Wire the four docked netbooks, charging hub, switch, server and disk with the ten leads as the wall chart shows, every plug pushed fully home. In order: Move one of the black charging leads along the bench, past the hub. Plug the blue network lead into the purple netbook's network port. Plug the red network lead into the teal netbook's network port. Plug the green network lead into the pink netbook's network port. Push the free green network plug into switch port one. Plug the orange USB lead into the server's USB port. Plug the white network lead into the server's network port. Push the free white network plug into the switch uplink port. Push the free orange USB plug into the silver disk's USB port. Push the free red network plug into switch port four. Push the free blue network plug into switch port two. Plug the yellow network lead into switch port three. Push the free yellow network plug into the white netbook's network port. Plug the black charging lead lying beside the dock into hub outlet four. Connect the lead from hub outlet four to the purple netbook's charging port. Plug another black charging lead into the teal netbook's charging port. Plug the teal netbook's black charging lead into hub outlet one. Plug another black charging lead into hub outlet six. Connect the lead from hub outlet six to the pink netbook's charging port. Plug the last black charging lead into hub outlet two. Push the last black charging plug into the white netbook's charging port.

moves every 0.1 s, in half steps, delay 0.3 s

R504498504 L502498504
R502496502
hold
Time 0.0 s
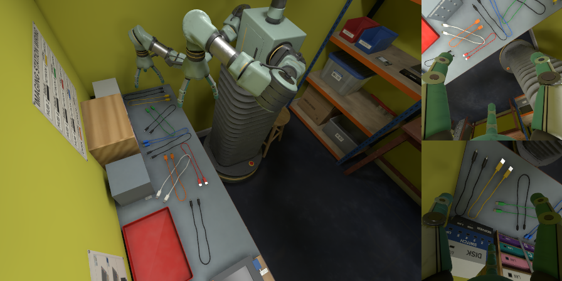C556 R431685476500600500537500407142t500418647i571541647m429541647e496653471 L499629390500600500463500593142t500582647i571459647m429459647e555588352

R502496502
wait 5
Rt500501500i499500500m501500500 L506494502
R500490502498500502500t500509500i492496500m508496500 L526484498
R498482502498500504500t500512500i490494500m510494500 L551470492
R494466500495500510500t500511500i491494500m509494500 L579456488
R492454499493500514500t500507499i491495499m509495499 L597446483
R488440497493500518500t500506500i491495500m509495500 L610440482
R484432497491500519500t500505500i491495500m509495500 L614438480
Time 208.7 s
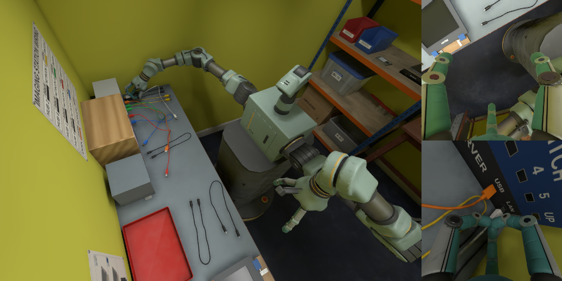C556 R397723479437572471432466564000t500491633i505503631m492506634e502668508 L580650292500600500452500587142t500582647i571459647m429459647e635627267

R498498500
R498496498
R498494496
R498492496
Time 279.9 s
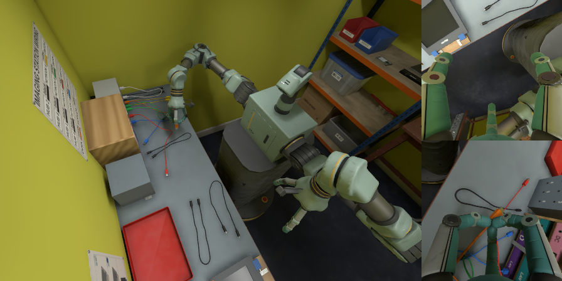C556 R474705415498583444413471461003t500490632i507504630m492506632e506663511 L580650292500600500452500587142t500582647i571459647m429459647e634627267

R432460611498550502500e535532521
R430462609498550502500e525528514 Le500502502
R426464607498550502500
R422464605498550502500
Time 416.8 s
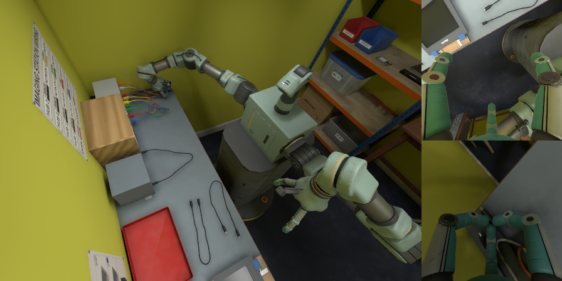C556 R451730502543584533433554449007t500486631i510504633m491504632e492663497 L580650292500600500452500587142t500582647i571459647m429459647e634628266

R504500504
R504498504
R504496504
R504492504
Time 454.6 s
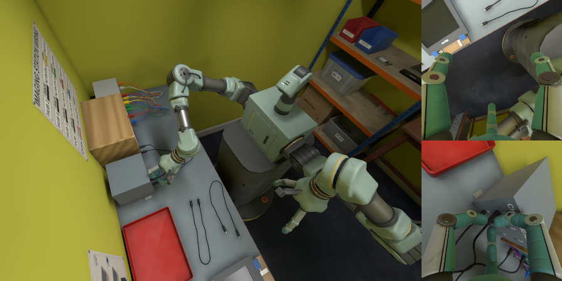C556 R459706337437572471432466564017t500483632i513507631m486508632e484633415 L580651292500600500452500587142t500582647i571459647m429459647e634627266

R612488450497510456500
R605502439495512454500
R597510435493512451500
R591514434491512451500
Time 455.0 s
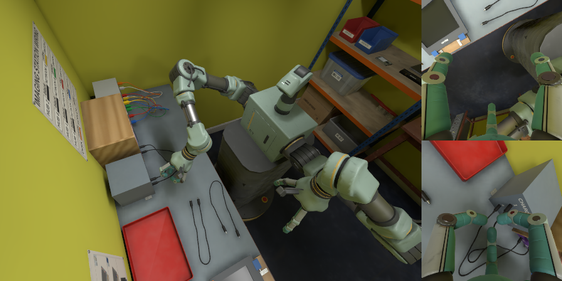C556 R476700335448581473430478568019t500483632i516509633m485509633e487627414 L581650292500600500452500587142t500582647i571459647m429459647e634628266

R587514436491512451500
R585514438489512453500
R585514438487512453500
R585514438485512453500
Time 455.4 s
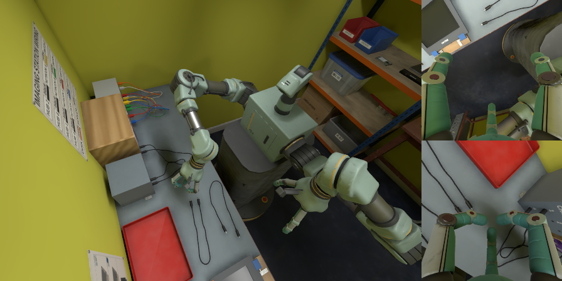C556 R492703323469591473432499573019t500483632i515509633m485509633e488632406 L580650292500600500452500587142t500582647i571459647m429459647e634627266

R587516436483512453500
R589516434483512455500
R591518432483512455500
R591520434483512459500
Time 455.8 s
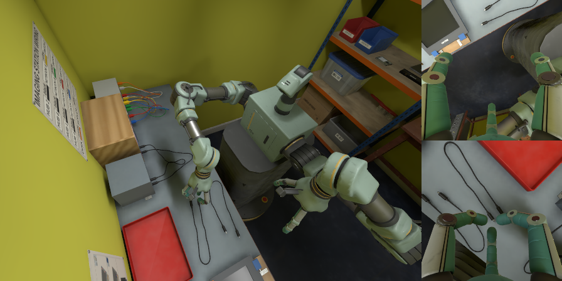C556 R506705313492594468440521577019t500483632i515509633m485509633e488641398 L580650292500600500452500587142t500582647i571459647m429459647e634627266

R587522438483510463500
R576526447484508471500
R563530456488506477500
R542532473491504483500
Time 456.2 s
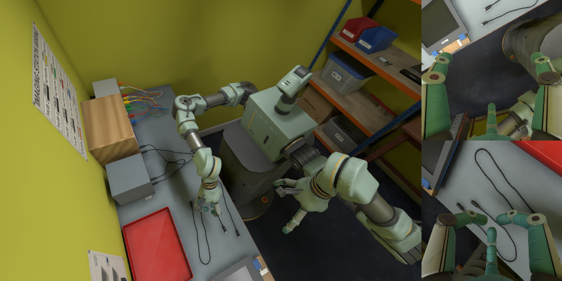C556 R522709301513590459453542578019t500483632i515509633m485509633e488652391 L580650292500600500452500587142t500582647i571459647m429459647e634627266

R525532486493504489500
R510522497
hold
hold
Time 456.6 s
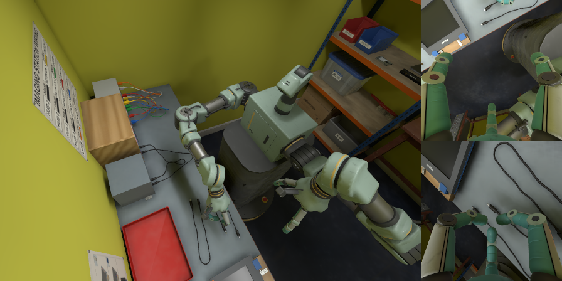C556 R532714294523585453461552576019t500483632i515509633m485509633e490662386 L580650292500600500452500587142t500582647i571459647m429459647e634627266

hold
hold
hold
hold
hold
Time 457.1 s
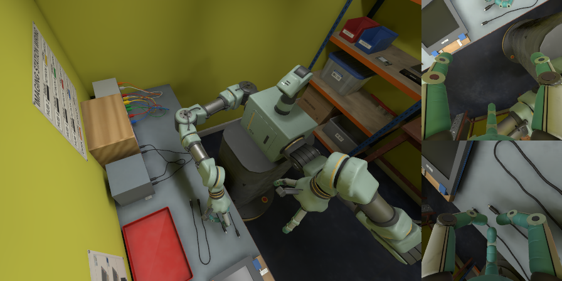C556 R532716293524584452463554576019t500483632i515509633m485509633e490666386 L580650292500600500452500587142t500582647i571459647m429459647e634627266

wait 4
R504524496
R511548491498498500500
R513568487
R513566489
R508554495
R506540498
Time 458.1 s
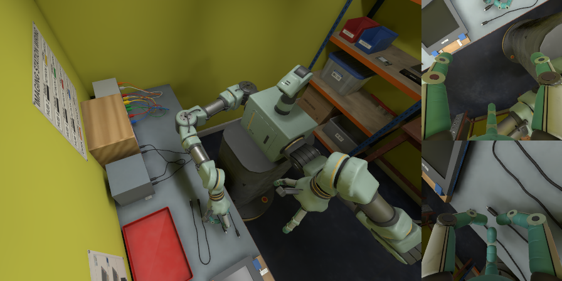C556 R533721292524584452463554575019t500483632i515509633m485509633e491668385 L580650292500600500452500587142t500582647i571459647m429459647e634627266

R502524502
hold
Rt500504500i496498500m503498500
Rm504499500
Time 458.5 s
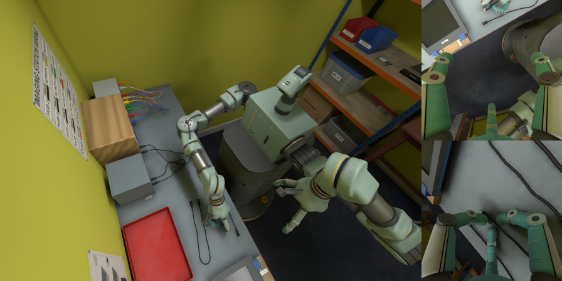C556 R534730290524584451462554575019t500483632i515509633m485509633e492675384 L580650292500600500452500587142t500582647i571459647m429459647e634627266

R502504502t500504500i495498500
Rt500499500i495498500m505499500
Ri495498500
Ri495498500m504498500
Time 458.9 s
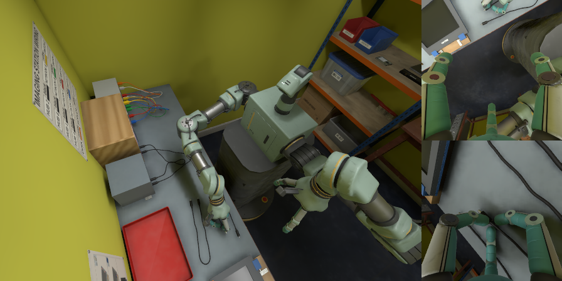C556 R534730291524584451462554575013t500486632i512506633m486506632e492675384 L580650292500600500452500587142t500582647i571459647m429459647e634627266

Rt500499501i495498500m504498500
Ri499500499m501501499
Rt500503499i496498496m504499497
Rt500504499i495498496m505499497
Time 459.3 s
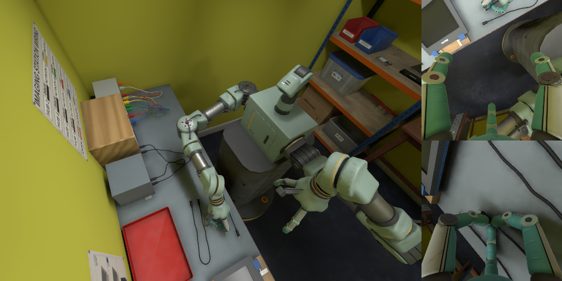C556 R534730291524584451462554575008t500485632i508504633m489505632e492676384 L580650292500600500452500587142t500582647i571459647m429459647e634627266

hold
R500500502
hold
R500498502
R502496502
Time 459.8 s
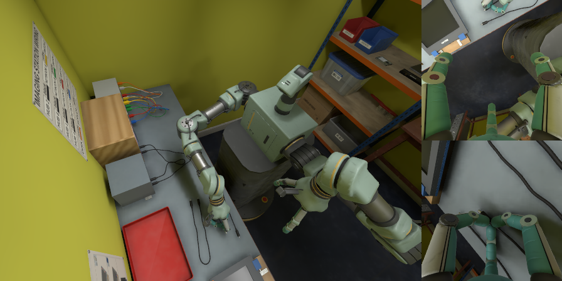C556 R534730291524584451462555575006t500487631i507504633m489505632e492676384 L580650292500600500452500587142t500582647i571459647m429459647e634627266

R502492502
R502488502
R502480502
R502474504i495497496m506498497
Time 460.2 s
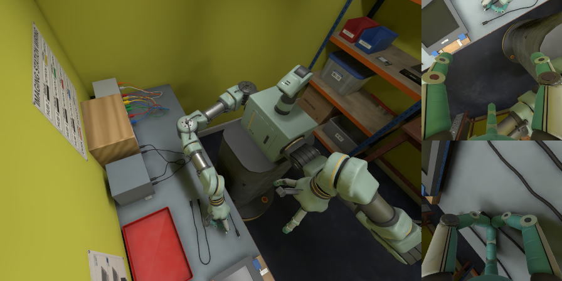C556 R534730290524584451462554575005t500488631i507504633m489505633e492675384 L580650292500600500452500587142t500582647i571459647m429459647e634627266

R500464504t500501500i494497496
R500460504
R500458502
R502462502500500498500t500501500
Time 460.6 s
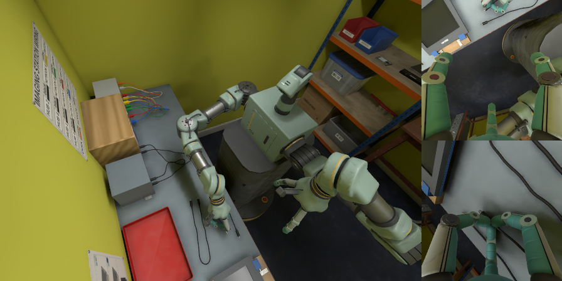C556 R534728290524584451462554575005t500488631i507503633m490504633e492674384 L580650292500600500452500587142t500582647i571459647m429459647e634627266

R502472502
Rt500501500
hold
Rt500501500
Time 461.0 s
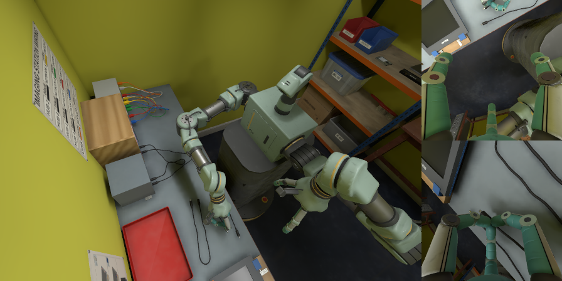C556 R534722290524584451462554575004t500489631i507503633m490504633e492670384 L580650292500600500452500587142t500582647i571459647m429459647e634627266

Rm506498497
hold
R495482508500504500500t500502499i491496494m509497495
R487458515498512500500t500504498i489495492m510496493
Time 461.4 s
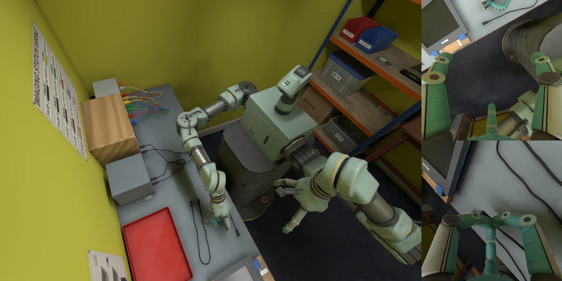C556 R534721290525584451463555575003t500490631i507503633m490504633e492669384 L580650292500600500452500587142t500582647i571459647m429459647e634627266

R470434530498522500500m511496493
R452422551496532500500i488496492
R435426568496540500500t500504498
R426440577496544500500
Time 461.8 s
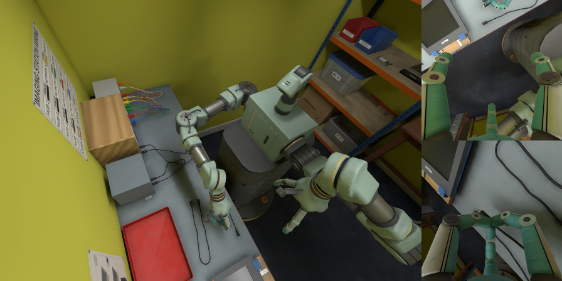C556 R533717291523584450466555576002t500491630i507502633m490503633e491668385 L580650292500600500452500587142t500582647i571459647m429459647e634627266

R424458581496546500500
R424474579496548500500i488495491m511496492
R426484577494548500500
R426488575494548500500
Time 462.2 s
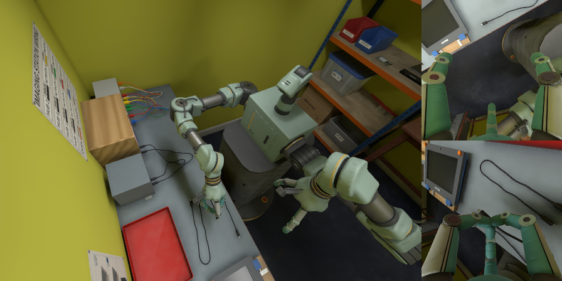C556 R524707300513582445480557580002t500491631i507502634m491503633e485659395 L580650292500600500452500587142t500582647i571459647m429459647e634627266

R428490575496546500500
R431490573496546500500
R433492571496548502500
R433492571496548502500
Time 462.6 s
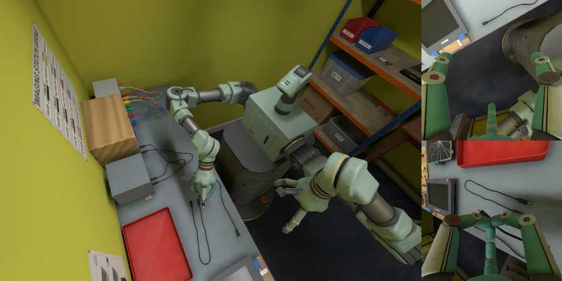C556 R511704312498581441503559581002t500491631i507502634m491503633e479656409 L580650292500600500452500587142t500582647i571459647m429459647e634627266

R433494569496548502500
R431494569496548502500
R429496569496548504500
R427498569496546504500
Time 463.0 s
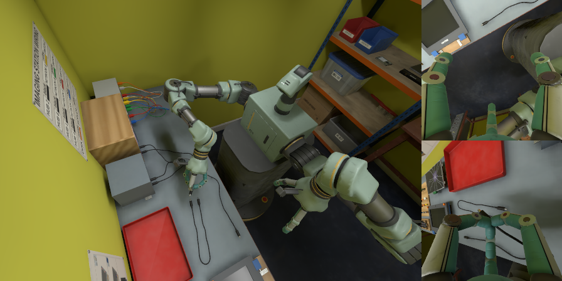C556 R499703324482579442523561576002t500491631i507502634m491503633e476655420 L580650292500600500452500587142t500582647i571459647m429459647e634628266

R425502569496546504500
R423506569496546504500
R419510568498548504500
R413514570498548504500
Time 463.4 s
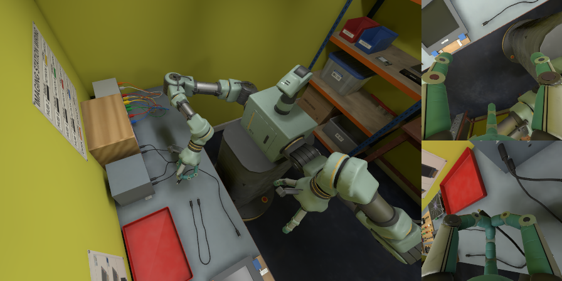C556 R485702336464577448544564564002t500491631i507502634m491503633e474653428 L580650292500600500452500587142t500582647i571459647m429459647e634628266

R411518570498546504500
R409524570498544504500
R417534562498538504500
R430542551498532504500
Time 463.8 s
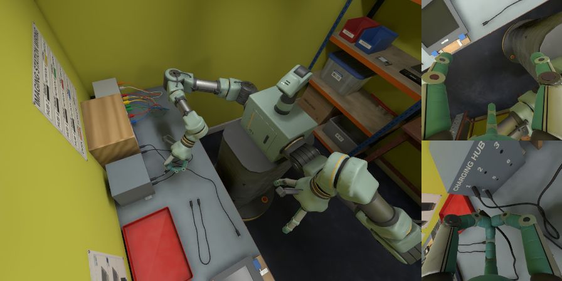C556 R471704347450576458558566549002t500491631i507502633m491503633e474654436 L580650292500600500452500587142t500582647i571459647m429459647e634628266

R447550536500524502500
R464552523500514502500
R475552514
R485544507
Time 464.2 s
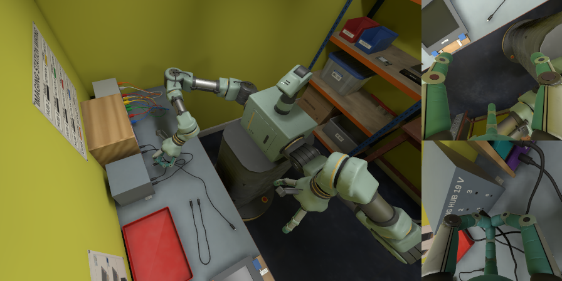C556 R459709356442574467565567536002t500491631i507502634m491503633e473657442 L580650292500600500452500587142t500582647i571459647m429459647e634628266

R492534503
hold
hold
hold
